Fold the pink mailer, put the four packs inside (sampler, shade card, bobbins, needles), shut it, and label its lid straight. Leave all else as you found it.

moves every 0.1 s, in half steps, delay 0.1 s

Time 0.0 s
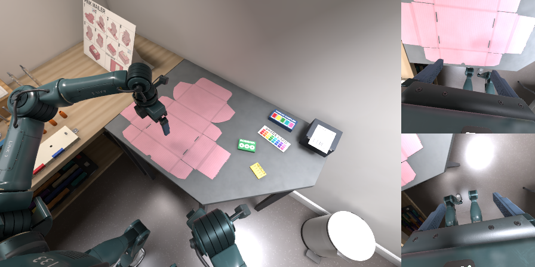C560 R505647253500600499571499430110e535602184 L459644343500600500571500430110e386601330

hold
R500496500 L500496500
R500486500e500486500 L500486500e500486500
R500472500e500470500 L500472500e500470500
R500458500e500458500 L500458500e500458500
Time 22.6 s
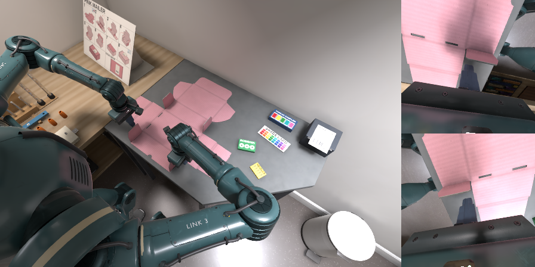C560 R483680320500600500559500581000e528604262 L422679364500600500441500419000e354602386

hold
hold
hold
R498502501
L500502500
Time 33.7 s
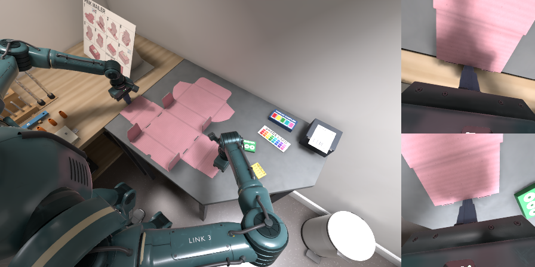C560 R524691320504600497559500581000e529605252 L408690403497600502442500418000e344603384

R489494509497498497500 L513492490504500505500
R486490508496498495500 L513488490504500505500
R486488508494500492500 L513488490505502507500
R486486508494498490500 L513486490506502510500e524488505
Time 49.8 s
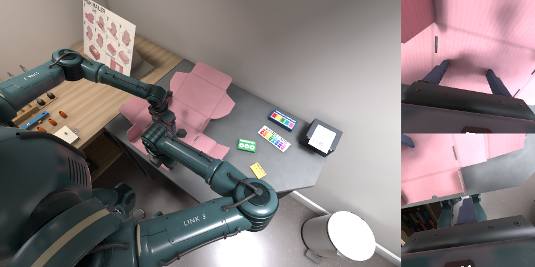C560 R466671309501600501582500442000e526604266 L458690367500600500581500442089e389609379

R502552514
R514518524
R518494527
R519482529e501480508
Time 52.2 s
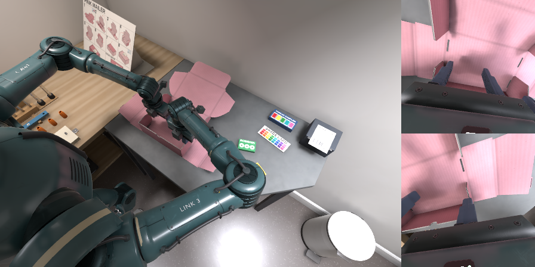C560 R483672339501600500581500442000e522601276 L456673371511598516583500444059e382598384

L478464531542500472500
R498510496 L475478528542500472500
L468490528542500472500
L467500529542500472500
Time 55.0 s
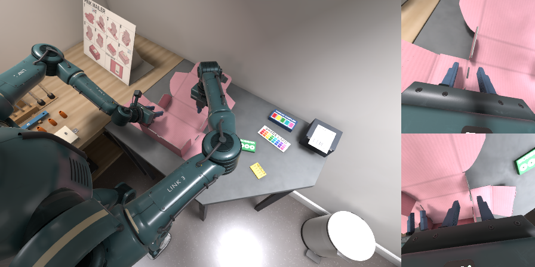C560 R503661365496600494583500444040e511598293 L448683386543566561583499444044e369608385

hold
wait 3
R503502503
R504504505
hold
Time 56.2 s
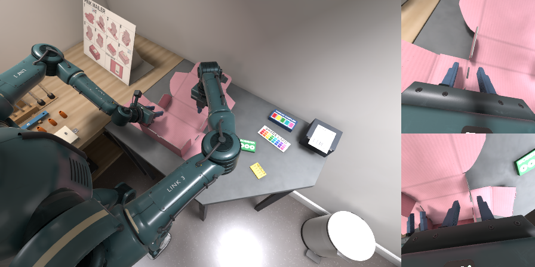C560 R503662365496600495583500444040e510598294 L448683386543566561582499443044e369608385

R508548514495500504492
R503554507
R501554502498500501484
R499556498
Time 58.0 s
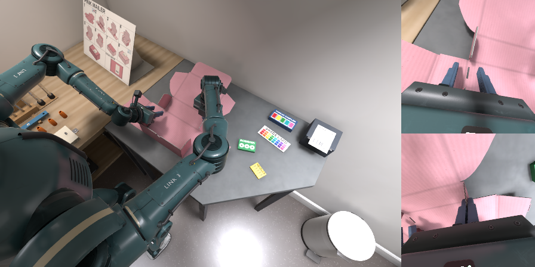C560 R504679366494599491582500443002e506607297 L448683386543566561582499443044e369608385

R492498492524498484500e551480451
R491498489529500481500
R491500489527500482500
R491502489525500481500
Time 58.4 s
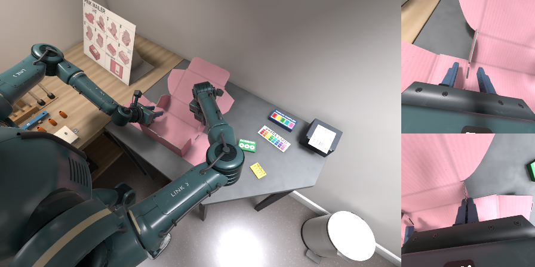C560 R503677364506599509582500443002e514604289 L448683386543566562583499444044e369608385

R491504489525498481500
R491506489527498482500
R491508489527498482500
R491510489525500483500
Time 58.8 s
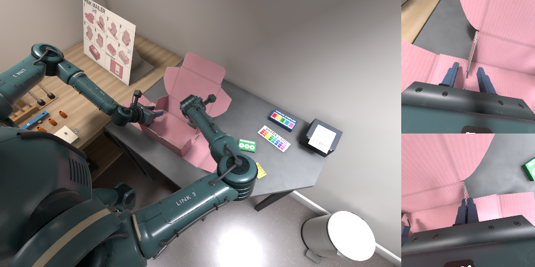C560 R500676361522592532583500444002e521603279 L448683386543566561582499443044e369608385

R491512489525500481500
R491514489525500481500e508512482
R494514490524498484500
R496512495513498490500
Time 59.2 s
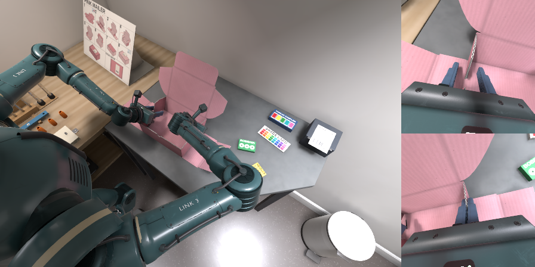C560 R498677359533581548582500443002e522605276 L448683386543566561582499443044e369608385

hold
hold
hold
R496518495498500501506
R492526490
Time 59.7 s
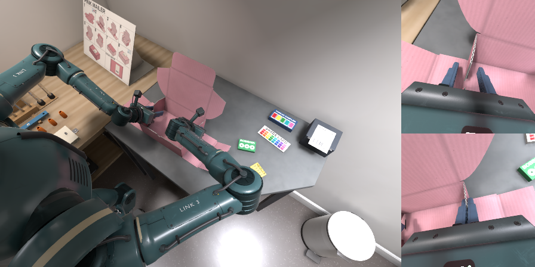C560 R498677358535578551583500444002e522606275 L448683386543566561582499443044e369608385

R487532484
R486536482495498504506
R485538485
R488536486
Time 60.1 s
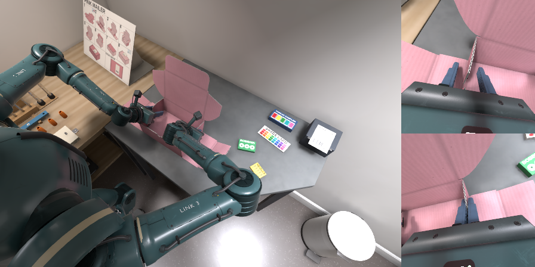C560 R496680355536577552582500443003e522609274 L448683386543566562582499443044e369608385

hold
hold
hold
R499514503
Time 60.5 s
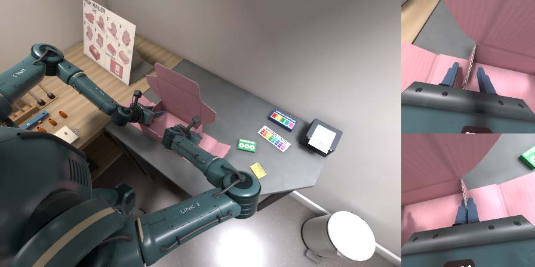C560 R494682353535578552582500443003e522610273 L448683386543566561582499443044e369608385

L496522502506498498460
L496522502506498498460
L496522502507500497461
hold
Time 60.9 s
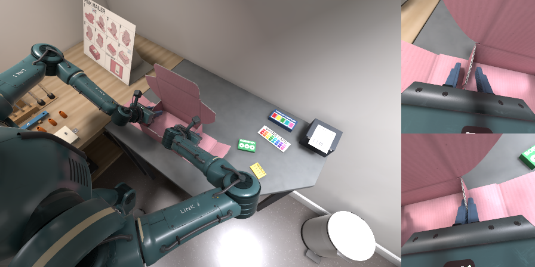C560 R494682353535578552582501443002e522610273 L448683386543566561583499444026e369608385

L496524502
L496524502506498498500
hold
hold
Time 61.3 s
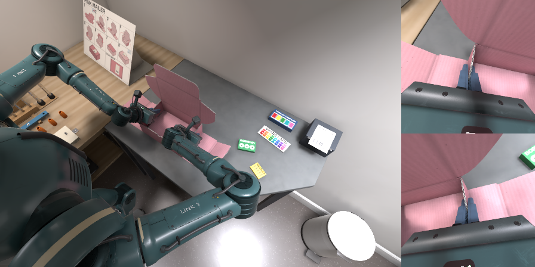C560 R494682353535578552582501443002e522610273 L448682386543566562582499443003e369608385

hold
hold
hold
hold
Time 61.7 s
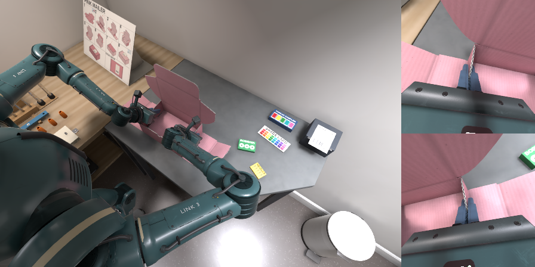C560 R494682353535578552582501443002e522610273 L448682386543566562582500443002e369608385

R500506504496498502521
R498494501
R495456487e510474492
R489430468499500503513e518456480
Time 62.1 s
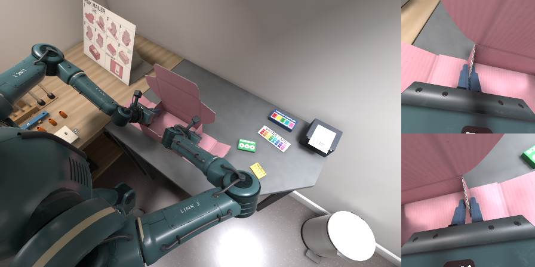C560 R494681353534579551583500444022e523608273 L448682386543566562582500443002e369608385

R505436459493498514500
R529458455484496530508
R549476452478494541500
R556486451477492549506
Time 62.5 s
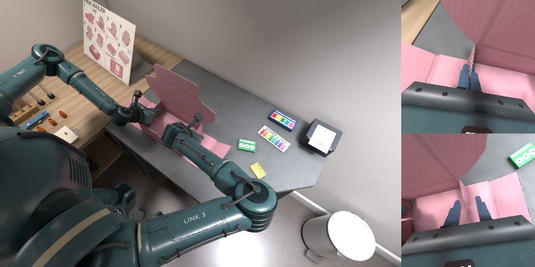C560 R495669345525584547583506445039e528600263 L448682386543566562582500443002e369608385

R560494451479492550500
R561502453485490552500
R560518456492488553500
R559528459498488553500
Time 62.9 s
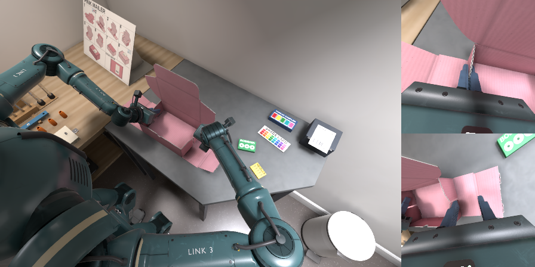C560 R508667334491593535581527448045e531596244 L448682386543566562582500443002e369608385

R555536460502488551500
R547540468504488546500
R519544488503492529500
R487544512502496510481
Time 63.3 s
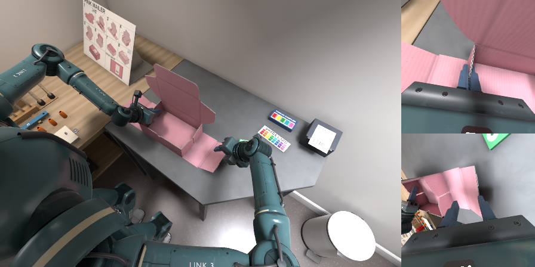C560 R520675325453582533568557454045e530605238 L448682386543566562582500443002e369608385

R465528525e499508524
R461508527500500500460
R473500520500500500464
hold
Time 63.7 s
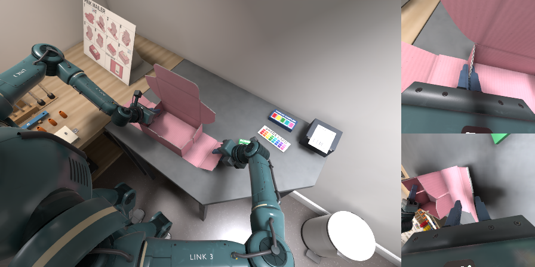C560 R515680328451581533567559456027e530606242 L448682386543566562582500443002e369608385

hold
hold
hold
hold
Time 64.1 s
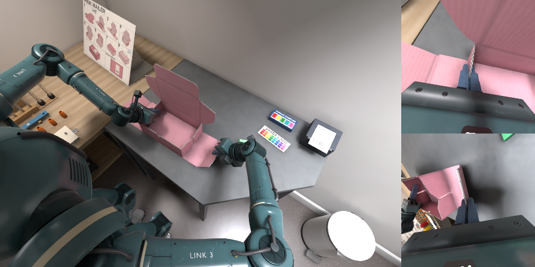C560 R513680329451581533567559455002e530606242 L448682386543566562582500443002e369608385

R501502502
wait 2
R494482507490498487500
R487462510482498473500
R480452515478498468500
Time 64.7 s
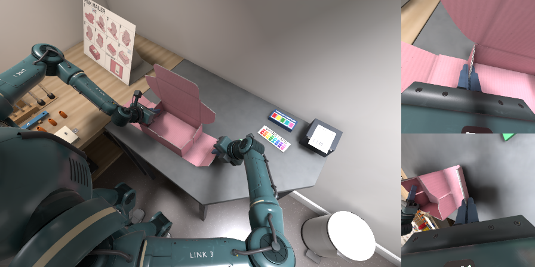C560 R512676330459587527572549452002e530602244 L448682386543566562582499443002e369608385

R476456516479498470500
R472460520480498472500
R468462522480498472500e494456563
R465466525480498472500e487456573
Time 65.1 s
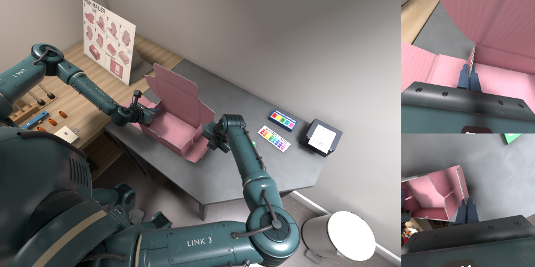C560 R506666334481597513581523446002e530593255 L448682386543566562582499443002e369608385

R463470526480498472500e480460577
R459474528479498470500
R458478530479498470500
R455482532480498472500
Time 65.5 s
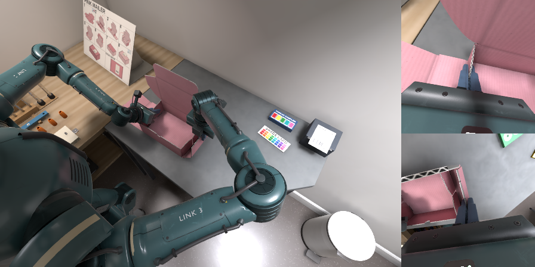C560 R500661339501600499583498444002e526586268 L448682386543566562582499443002e368608385

R455488532480498472500
R453494532479498470500
R455498532482498473516
R472498520
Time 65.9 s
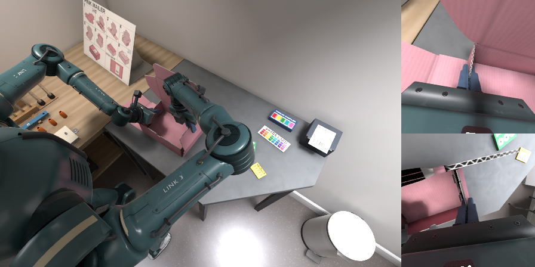C560 R489658346526595482579469447004e511582293 L448682386543566562582499443002e368608385

R495496504503498503521
R523474486516498524500e548484439
R539456475525498539494e576480391
R560464462528500541500
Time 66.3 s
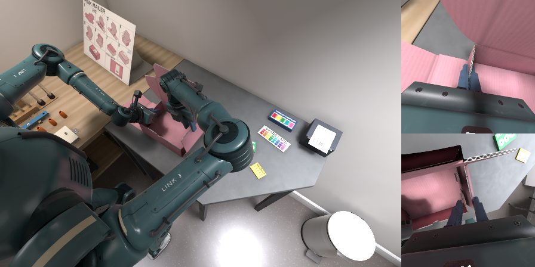C560 R492653343513599492582484446021e518579283 L448682386543566562582499443002e369608385

R574488454523500536487
R579504450521500535500
R579514450520500533500
R574532454523500534500
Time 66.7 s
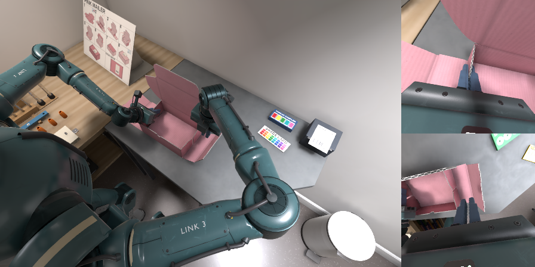C560 R506651334490599507583512445007e528583261 L448682386543566562582500443002e369608384

R563552463523500536503
R544572475523500534500
R525584487522500532500e499548461
R496588506519500529500e497548493
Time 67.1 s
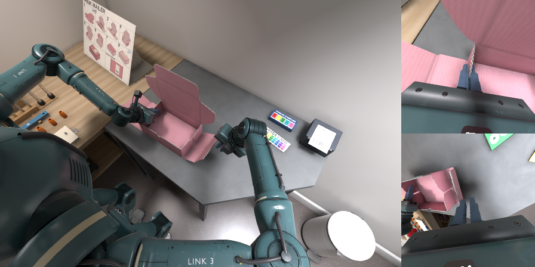C560 R517663326466591523576541450009e531594242 L448682386543566562582500443002e369608385

R474582521516500524505e496546510
R459550532511502511500
R456514535507504497511
R460482534507508486500
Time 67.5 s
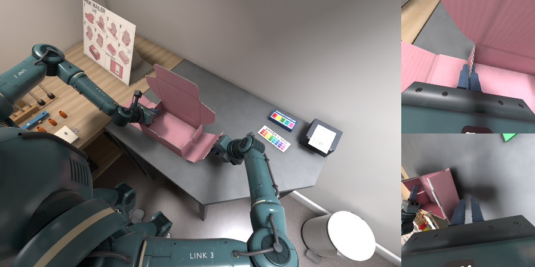C560 R512676330455583532569555454019e530603242 L448682386543566562582500443002e369609385

R467468531507510480517
R471468529507512475500
R472474531511514474519
R472480531513514475500
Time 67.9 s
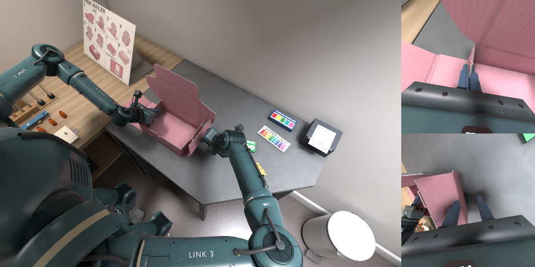C560 R504670337474587542574546451049e531597244 L448682386543566562582499443002e369609385

R470484532513514475514
R468490533513512475500
R467498535514512477500
R469508535518512480500
